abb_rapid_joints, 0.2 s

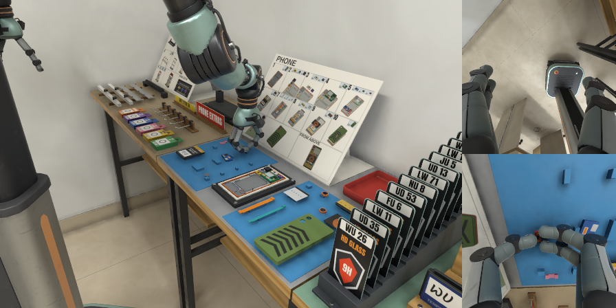R joints 6 21 65 22 -73 -140, 424 -412 793, 0 0 -100, -65 76 0, 2, tips 0 -11 130, 12 8 131, -12 8 131. L joints 14 20 103 21 -115 95, 469 332 1027, 0 0 -100, 0 -100 0, 126, tips 0 75 145, 12 -74 147, -12 -74 147. Torso joints 890. Base. Camera -541 -486 1283, 88 11 -46, 12 -99 0
T_ROB_R: MoveAbsJ [6.4,21.4,65.2,22.4,-73.3,-139.7], vmax, fine, tool0;
T_ROB_R: g_MoveTo 2.1;
T_ROB_R: Set_thumb [0.0,-11.3,129.6];
T_ROB_R: Set_index [11.5,7.9,130.9];
T_ROB_R: Set_middle [-11.5,7.9,131.2];
T_ROB_L: MoveAbsJ [13.5,19.8,102.6,21.4,-115.3,94.7], vmax, fine, tool0;
T_ROB_L: g_MoveTo 126.1;
T_ROB_L: Set_thumb [0.0,75.1,145.4];
T_ROB_L: Set_index [11.5,-74.1,146.5];
T_ROB_L: Set_middle [-11.5,-74.1,146.5];
Set_torso [889.7];
Set_base [0.0,0.0,0.0];

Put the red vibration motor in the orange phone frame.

T_ROB_R: MoveAbsJ [4.5,22.3,68.9,23.2,-75.0,-138.6], vmax, fine, tool0;
T_ROB_R: g_MoveTo 0.0;
T_ROB_R: Set_thumb [0.0,-7.5,127.9];
T_ROB_R: Set_index [11.5,5.7,129.7];
T_ROB_R: Set_middle [-11.5,5.6,129.9];
T_ROB_L: MoveAbsJ [13.5,19.8,102.7,21.5,-115.3,94.8], vmax, fine, tool0;
Set_base [-0.1,0.0,0.0];
